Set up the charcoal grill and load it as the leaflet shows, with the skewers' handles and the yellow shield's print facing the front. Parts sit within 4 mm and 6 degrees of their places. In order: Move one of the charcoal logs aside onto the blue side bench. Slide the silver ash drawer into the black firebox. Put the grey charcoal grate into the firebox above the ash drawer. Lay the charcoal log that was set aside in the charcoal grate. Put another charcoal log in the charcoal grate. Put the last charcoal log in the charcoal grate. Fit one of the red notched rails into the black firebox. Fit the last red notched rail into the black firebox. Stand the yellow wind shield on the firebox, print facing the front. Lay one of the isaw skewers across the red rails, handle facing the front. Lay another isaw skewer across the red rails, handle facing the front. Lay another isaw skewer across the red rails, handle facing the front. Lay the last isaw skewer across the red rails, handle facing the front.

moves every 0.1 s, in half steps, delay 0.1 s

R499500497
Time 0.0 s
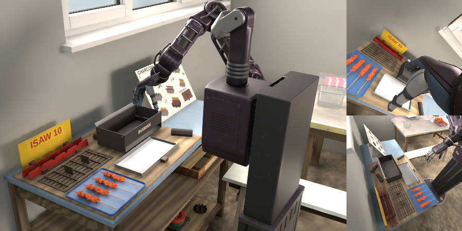C525 R479625553500600500419500559080t513490603i518589604m503590605r489590602l476588586e539553587

B500499503
B500496511
B501492522
B501488534
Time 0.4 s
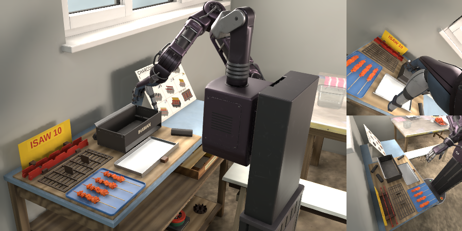C525 R479625552500600500418500558080t513490603i518589604m503590605r489590602l476588586e538554587

B502484544
B502481554
B503478562
B503475569
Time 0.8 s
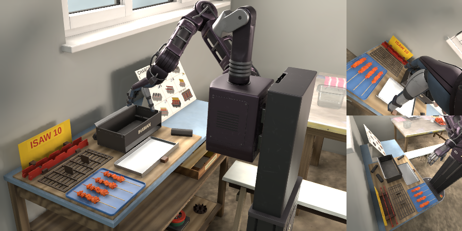C525 R475625547500600499411500546080t513490603i518589604m503590605r489590602l476588586e530554589

B503473575
B504472579
B504471582
B504471581
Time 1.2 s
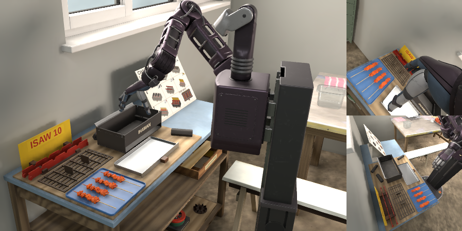C525 R471625537500600499403500525080t513490603i518589604m503590605r489590602l476588586e515554590

B504471581
B504472577
B504474573
B503476568
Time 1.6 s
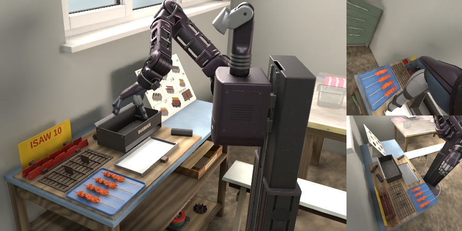C525 R468625526500600499400500502080t513490603i518589604m503590605r489590602l476588586e499554588

B503478562
B502481552
B501485543
B501489533
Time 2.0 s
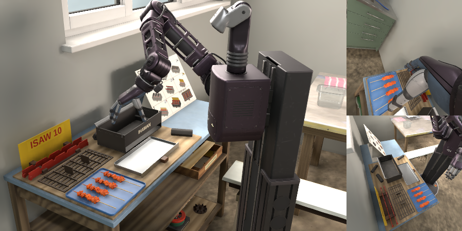C525 R468625518500600499401500485080t513490603i518589604m503590605r489590602l476588586e487554584

B501493521
B500496510
hold
hold
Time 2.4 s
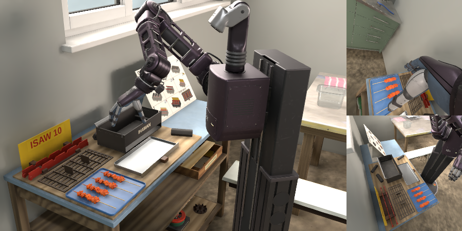C525 R468625515500600500402500480080t513490603i518589604m503590605r489590602l476588586e483554582

hold
hold
hold
hold
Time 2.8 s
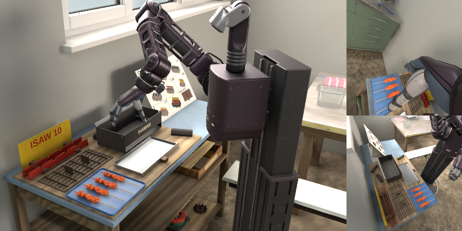C525 R469625515500600499402500480080t513490603i518589604m503590605r489590602l476588586e483554582

R499502502501498498500
R497504508504496495500
R493506514505492493500e490518524
R489508519508490490500e484526533
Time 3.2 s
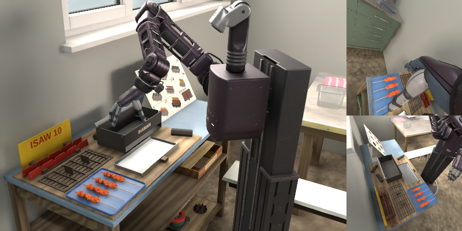C525 R468626517502600501403503478080t513490603i518589604m503590605r489590602l476588586e483554583

R484512526508488488500e483534543
R482516534507484486500e485540550
R481520542508480484500e487546561
R480524550508478482500e490552566
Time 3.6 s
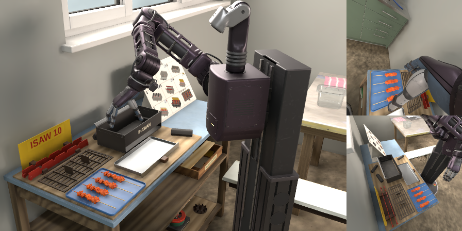C525 R465629523511599506406512469080t513490603i518589604m503590605r489590602l476588586e480561591

R480530559507474479500e494560572
R479536567505472479500e499566576
R480542576503470478500e508572581
R484548583503466478500e516576582
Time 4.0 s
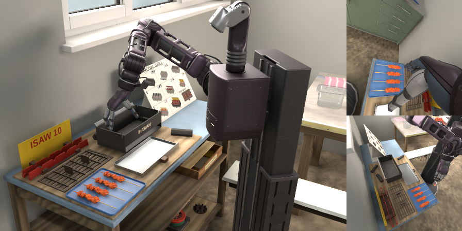C525 R461635536523596513416527453080t513490603i518589604m503590605r489590602l476588586e478572605

R489554592499464478500e528580584
R494560602496464482500
R500566608493464483500
R509570613490462486500
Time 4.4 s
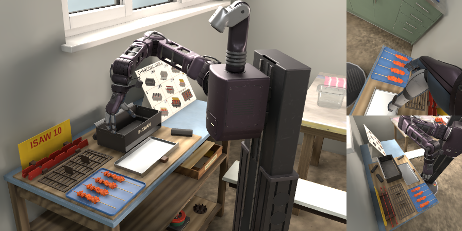C525 R459646555533593518434537435080t513490603i518589604m503590605r489590602l476588586e484588622

R519570617489464490500
R529572622486464493500
R539570626486466497500
R549570627485468501500
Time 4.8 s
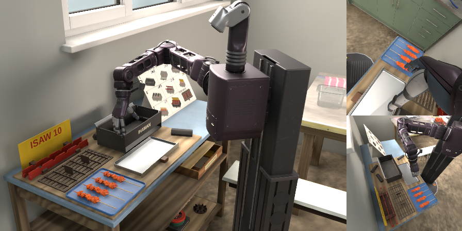C525 R464661580535592518455534417080t513490603i518589604m503590605r489590602l476588586e499600638

R558564624486472504500
R567558623489474507500
R575550619490476509500e613508529
R580542617494478513500e610494519
